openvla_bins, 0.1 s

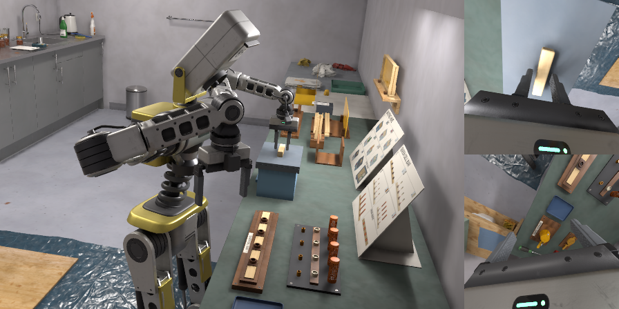R -24 96 1156, -7 94 34, 85 -13 51, 110. L 200 -33 1995, -6 94 34, -98 -12 16, 36. Base. Camera 810, 6 -94 -34

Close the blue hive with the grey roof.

128 128 128 128 128 128 255 126 115 119 128 128 128 122 128 128 128
